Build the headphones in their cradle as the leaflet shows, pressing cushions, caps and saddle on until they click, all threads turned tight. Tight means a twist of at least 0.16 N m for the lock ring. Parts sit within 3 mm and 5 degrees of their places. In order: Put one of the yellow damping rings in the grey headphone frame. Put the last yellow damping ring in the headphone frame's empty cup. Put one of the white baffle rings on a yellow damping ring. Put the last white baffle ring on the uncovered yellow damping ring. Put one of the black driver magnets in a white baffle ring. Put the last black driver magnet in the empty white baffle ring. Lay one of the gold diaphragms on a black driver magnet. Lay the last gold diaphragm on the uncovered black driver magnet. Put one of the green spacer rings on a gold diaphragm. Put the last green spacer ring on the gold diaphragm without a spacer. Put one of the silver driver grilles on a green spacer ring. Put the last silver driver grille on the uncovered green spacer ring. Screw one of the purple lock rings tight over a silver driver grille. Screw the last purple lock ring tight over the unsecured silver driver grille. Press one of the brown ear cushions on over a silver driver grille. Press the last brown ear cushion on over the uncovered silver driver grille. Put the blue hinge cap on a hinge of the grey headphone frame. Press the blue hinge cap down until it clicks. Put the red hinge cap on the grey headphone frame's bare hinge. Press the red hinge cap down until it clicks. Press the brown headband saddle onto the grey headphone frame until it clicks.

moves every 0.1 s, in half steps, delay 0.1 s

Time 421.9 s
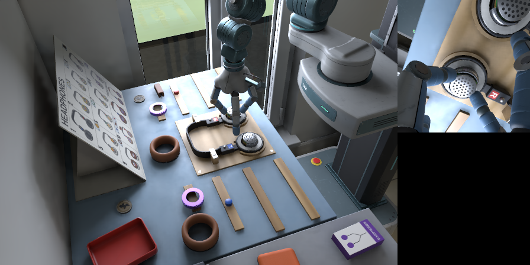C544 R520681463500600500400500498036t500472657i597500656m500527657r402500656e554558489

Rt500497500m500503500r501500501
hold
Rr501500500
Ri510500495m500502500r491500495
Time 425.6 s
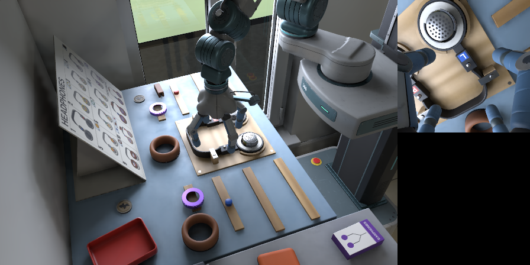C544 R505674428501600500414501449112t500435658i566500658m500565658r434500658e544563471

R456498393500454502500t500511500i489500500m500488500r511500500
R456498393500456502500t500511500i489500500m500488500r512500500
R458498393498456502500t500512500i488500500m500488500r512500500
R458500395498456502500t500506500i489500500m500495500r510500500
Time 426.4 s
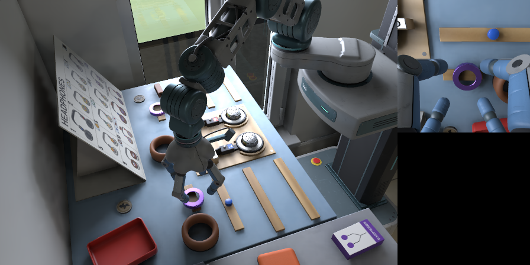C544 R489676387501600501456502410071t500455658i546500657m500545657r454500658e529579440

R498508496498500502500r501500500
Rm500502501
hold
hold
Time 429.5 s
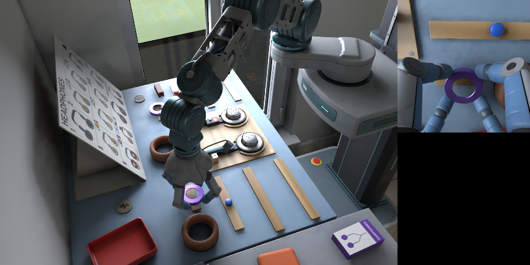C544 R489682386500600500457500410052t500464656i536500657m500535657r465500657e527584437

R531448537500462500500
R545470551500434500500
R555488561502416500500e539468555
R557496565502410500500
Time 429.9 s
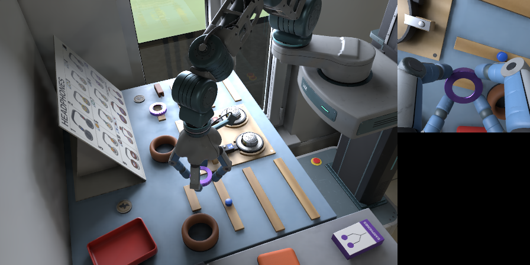C544 R496673395500600500491500400052t500464656i536500657m500535657r465500657e532575445

R557498567502408498500
R557500565502408498500
R559500563500408498500
R559500565500408498500
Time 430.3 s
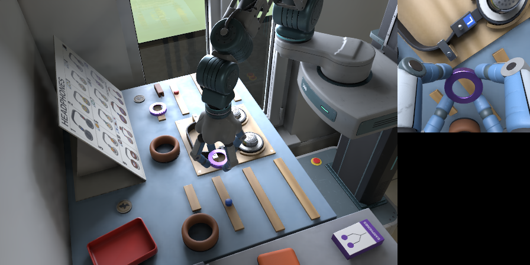C544 R508673408499600500554500416052t500464656i536500657m500535657r465500657e541568457

R557500567502408500500
R557500565502408500500
R557500565502408498500
R557502565500410498500
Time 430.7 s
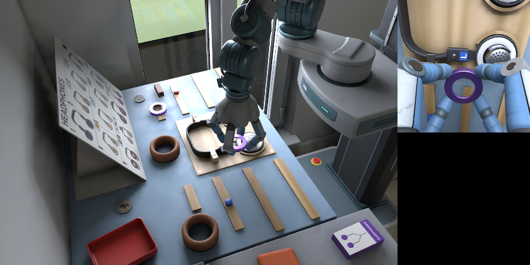C544 R520673422499600500595501469052t500464656i536500657m500535657r465500657e549562467

R549510557500426500500e535486541
R535520541500456500500
R521522524502480498500
hold
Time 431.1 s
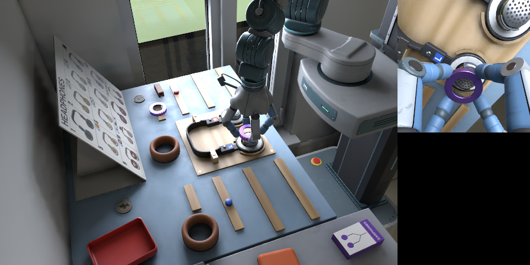C544 R529676433499600499599501513052t500464656i536500657m500535657r465500657e556559475

hold
R500500500
hold
hold
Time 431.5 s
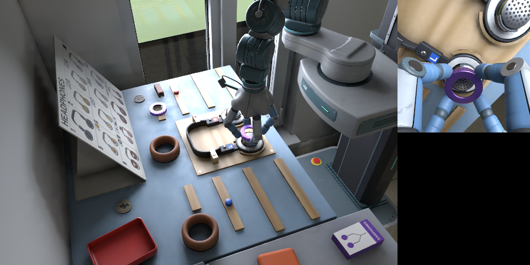C544 R530677433500600500599500514052t500464656i536500657m500535657r465500657e556559475

R500506500
R502514500
R502518500
R500514500500508500500
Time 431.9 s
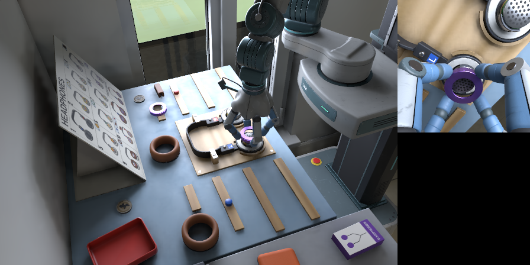C544 R530679433500600500599500514052t500464656i536500657m500535657r465500657e555559474

R498508500500544502500
R500504500500584500500
R500500500500604500500
R500500500500608500500e506506504
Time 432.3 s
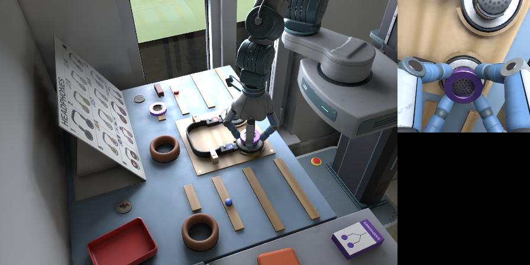C544 R530680433500600500597500474051t500464656i535500657m500534656r465500657e555560473

R500502500500610500500
R500502500500610500500i485499495m500484494r514499496
R500500500500608500500
R500500502500608500500
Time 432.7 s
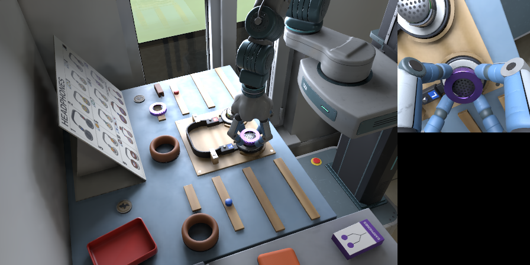C544 R530680433500600500549500413051t500464656i535500657m500534656r465500657e555561473

R500502502500610500500e504508504
R502502502500610500500
R502500502500608500500
R502502500500608500500i486499495r515499495
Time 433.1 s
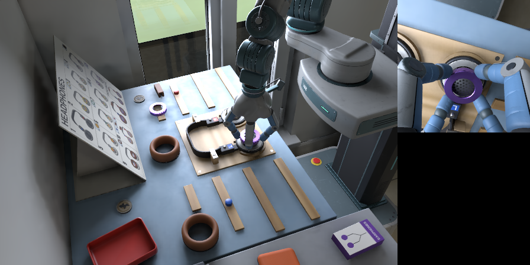C544 R530680433500600500472500404051t500464656i535500657m500535657r464500657e556562474

R502502500500608500500
R502500502500608498500e504508504
R502500502500610498500
R502500502500610500500
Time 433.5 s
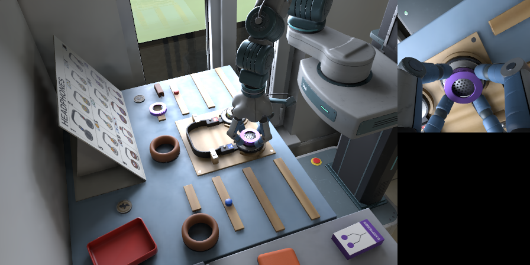C544 R530680433500600500412500453051t500464656i535500657m500535657r465500657e557563474

R502502500500608500500
R502500500500608500500e508508504
R502500500500608500500
R502500500500608500500i486499495m500483493r515499495
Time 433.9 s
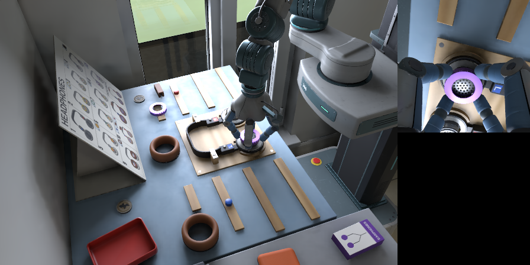C544 R529680433500600500405500530051t500464656i535500657m500535657r465500657e558564475

R502502500500608500500i485499495r514499495
R502500500498610500500i485499495r514499495
R502500500498610500500i486499495r514499495e510508506
R502500500500608500500i485499495r514499495
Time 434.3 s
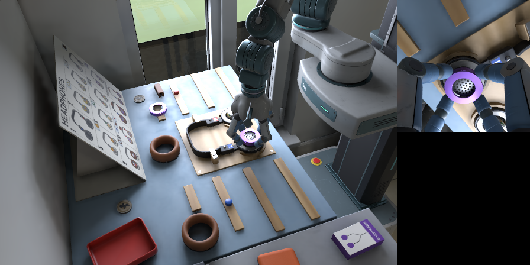C544 R530680433500600500455500589051t500464656i535500657m500535656r465500657e559564476

R502500498500608500500i486499495r514499495
R502500498500602500500i485499495r514499495
R502500500500564500500i485499495r514499495
R502500500500524500500i485498495r514498495
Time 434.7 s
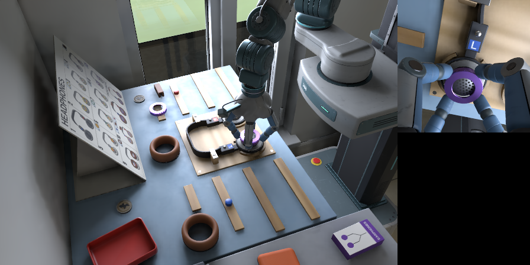C544 R530680433500600500527500596051t500464656i535500657m500535656r465500657e560566476

Ri485498495r514498495
Ri485498495r514498495
Rt500510496i485498495r514498495
R502500498500500500500t500505498i493499498m500491497r507499498
R502500498500502500500t500500501i499500500m500501500r499500500
R500500498500504500500t500498500i502500500m500502500r498500500
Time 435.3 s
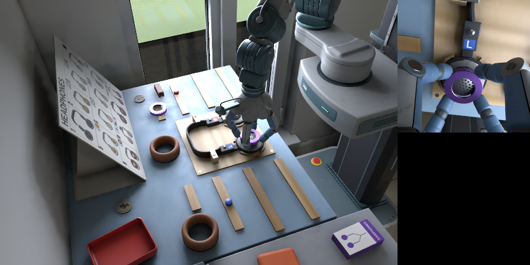C544 R530681433500600500532500595052t500464656i536500657m500535656r465500657e560566476

Rt500498500i502500500m500502500r498500500
R500500500500474500500
R500500500500430500500r499500500
R500500500500400500500e496498498
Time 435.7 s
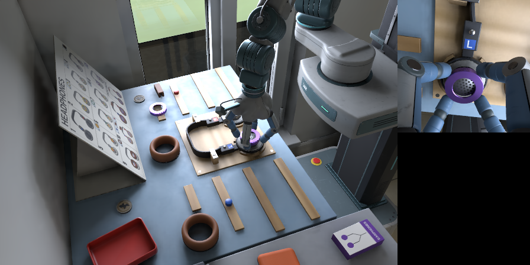C544 R530680433500600500528500596057t500462657i538500657m500537657r463500657e560566476

R500500500500388500500i501500500m500501500r498500500
R500500500500386500500
R500500500500386500500
R500500500500388500500e496498498
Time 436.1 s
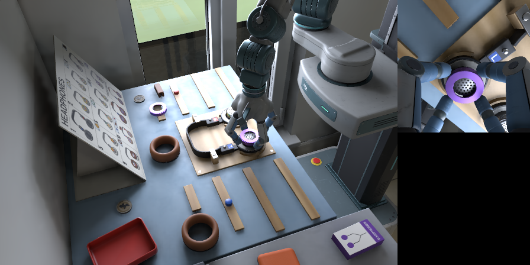C544 R530681433500600500452500588058t500461657i539500657m500538657r461500657e559565476

R500500500500388500500t500499500m500501500
R500500500500386500500i501500500r499500500
R500500500500386500500
R500500500500388500500t500499501m500501501e496500496
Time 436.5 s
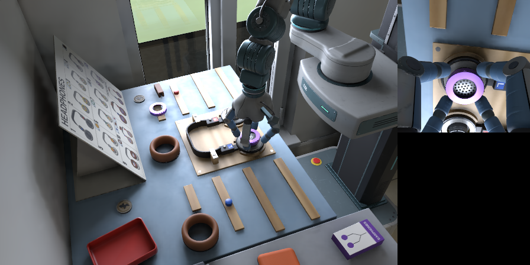C544 R530681433500600500403500525059t500461657i539500657m500539657r461500657e558564475

R500500500502388500500
R500500500502386500500
R498500500500386500500
R500500500500388500500
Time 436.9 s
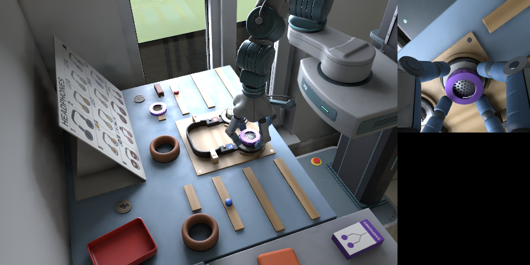C544 R530681433500600500416500445061t500460657i540500657m500540657r460500657e557563474

R500498500500388500500e498500498
R500500500502386500500
R500500500500386500500
R500500500500388500500
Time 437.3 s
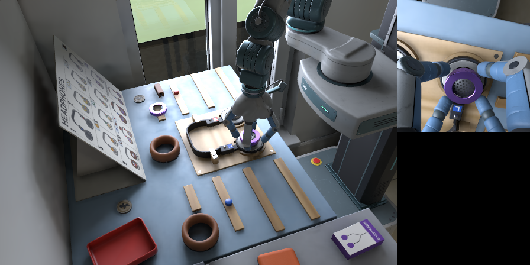C544 R530680433500600500484500401061t500460658i540500657m500540658r460500657e556562474

R500500500500388500500
R500500500502386500500e500500498
R500500498500386500500
R500500500500408500500t500505500i496500500m500495500r504500500
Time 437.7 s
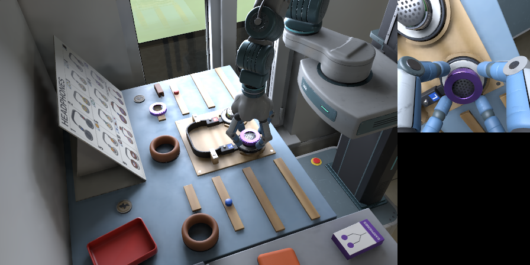C544 R530681433500600500562500421061t500460658i540500657m500540658r460500657e555561473

R500500500500444500500
R500500502500476500500t500505500i496500500m500495500
R502500500500492500500t500500499i496500500m500496500r504500500
R502500500500522500500t500503499i498500500m500497499r502500500
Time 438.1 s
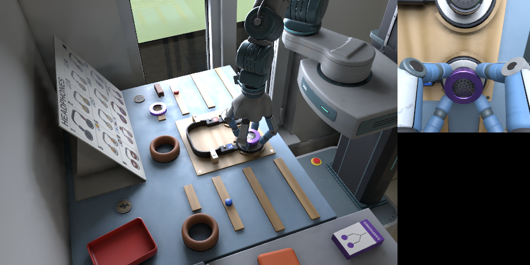C544 R530681433500600500590500457054t500463658i537500657m500537658r463500657e555561473

R500500500500564500500t500508497i491500497m500490496r509500497
R500500500500594500500t500513496i485500494m500484494r516500494
R500500500500604500500t500513496i482500493m500481493r518500493e504506502
R500498500502604500500
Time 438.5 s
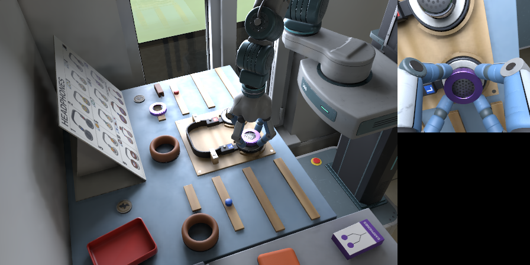C544 R530681433500600500568500427051t500464657i535500657m500535657r464500657e555561473

R500498500500606500500i484500494r517500494
R500500500500606500500
R500498502500604500500e506506506
R500498502500604500500
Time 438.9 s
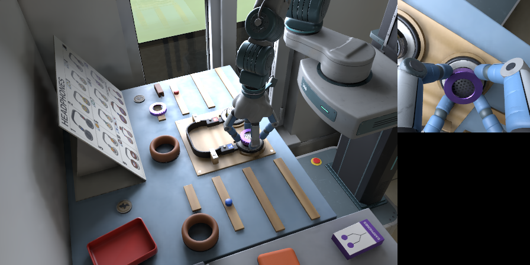C544 R530681433500600500498500400051t500465657i534500657m500534657r465500657e555562473

R502498502500606500500
R502498500500606500500
R502498500500604500500
R502498502500604500500e508506506
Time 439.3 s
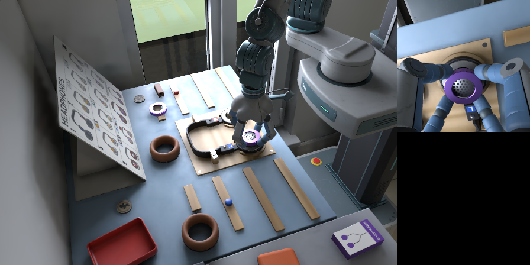C544 R530681433500600500429500430051t500465657i534500657m500535657r465500657e556562474

R502498502500604500500
R502498500500604500500
R502500500500604500500
R502498500500604500500
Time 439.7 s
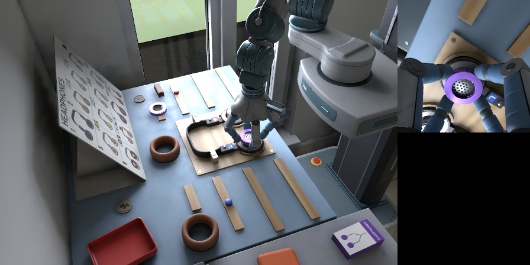C544 R530681433500600500400500498051t500465657i535500657m500535657r465500657e557564474

R502498500500606500500e510506506
R502498500500606500500
R502498500498604500500
R502500500500604500500
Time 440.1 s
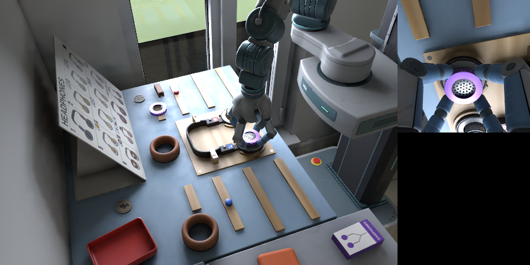C544 R530681433500600500427500568051t500465657i535500657m500535657r465500657e558565475

R502498500500604500500
R502498500500604500500e508506504
R502498500500604500500
R502498500500582500500
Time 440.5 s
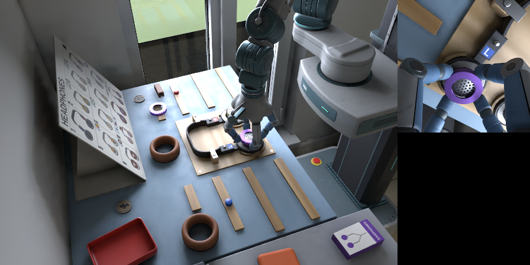C544 R530681433500600500494500600051t500465657i535500657m500535657r465500657e559566476

R502500500500542500500
hold
hold
hold
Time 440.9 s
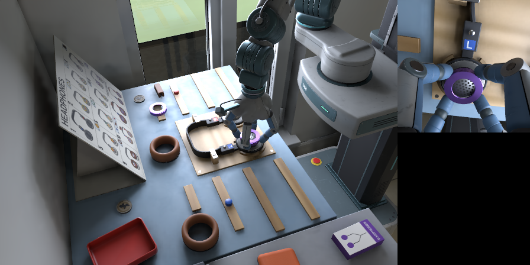C544 R530681433500600500532500595051t500465657i535500657m500534657r465500657e560566476

R502498500500502500500t500506498i492500497m500491497r509500497
R502498500500504500500t500499500i501500500m500499500r501500500
Rt500498500i502500500m500502500r498500500
R502498498500492500500t500497500i503500500m500504500r496500500
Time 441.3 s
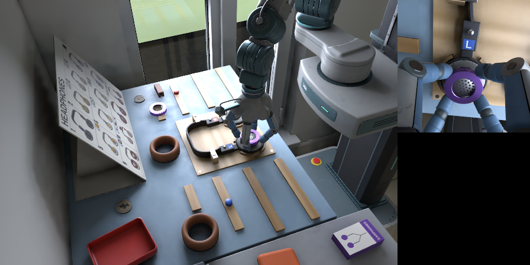C544 R530681433500600500534500594053t500463657i536500657m500535657r464500657e560566476

R500500500500454500500
R500500500500412500500r499500500e500500500
R500500500500390500500
R500500500500388500500t500499500m500501500r499500500
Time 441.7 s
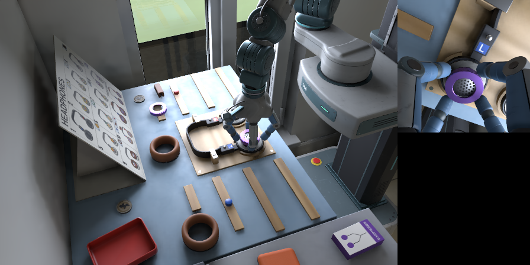C544 R530681433500600500492500600059t500461657i539500657m500539657r461500657e560566476

R498500500500388500500i501500500m500501500
R498500500500386500500m500501500
R500500500500386500500m500501500
R500500500500386500500e496498498
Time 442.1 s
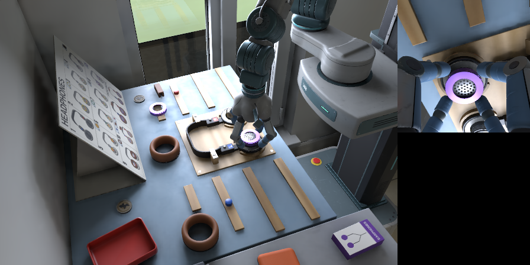C544 R530681433500600500421500561060t500460657i540500657m500540657r460500657e558564475

R500500500500388500500
R500498500500388500500
R500500500502386500500
R500500500502386500500e498498496
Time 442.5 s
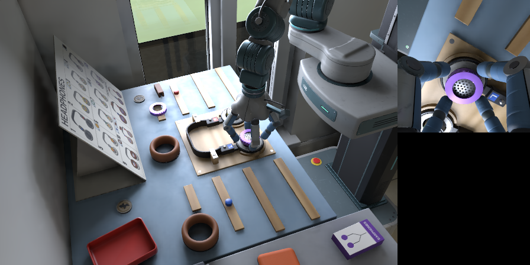C544 R530681433500600500401500484061t500460657i540500657m500540657r460500657e557563475

R500500500500388500500t500499500
R500500500500388500500
R500500500500386500500
R500500500500386500500
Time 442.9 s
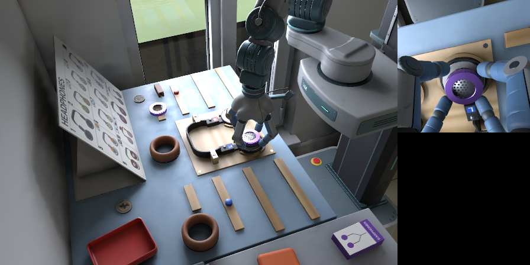C544 R530681433500600500445500416062t500459657i540500657m500540657r460500657e556562474

R500500500502388500500e498498496
R500500500502388500500
R500500500500386500500
R500500500500386500500
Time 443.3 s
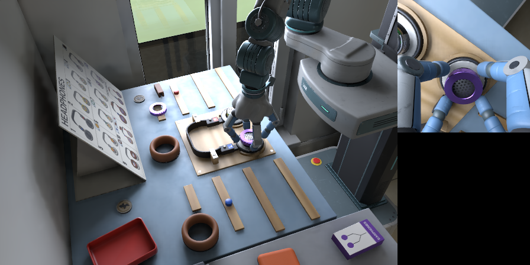C544 R530681433500600500525500403062t500459657i540500657m500540657r460500657e555562473

R500500500500388500500e500500500
R500500498500394500500t500504500i496500500m500495500r504500500
R500500500500426500500
R500500500500460500500t500504500m500495500
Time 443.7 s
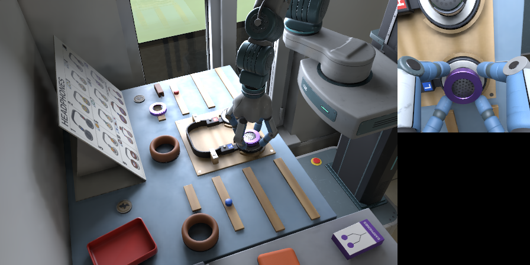C544 R530681433500600500586500448058t500461657i538500657m500538657r462500657e555561473

Rt500504500i496500500m500496500r503500500
R500500500500504500500t500501500i499500500m500499500r500500501
R500500500500542500500t500504498i493500498m500492497r508500498
R500500500500582500500t500509497i486500495m500485494r515500495
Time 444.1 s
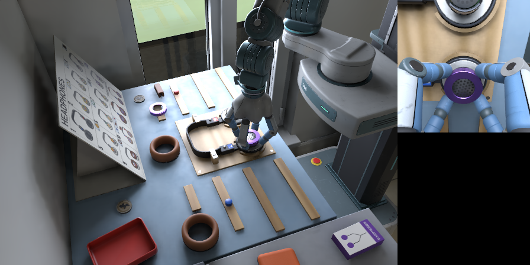C544 R530681433500600500588500453054t500463657i536500657m500536658r463500657e555561473

R500500500500602500500t500512496i482500494m500481493r519500493
R500498500502604500500e506508502
R500498500502604500500i484500494
R502498502500606500500
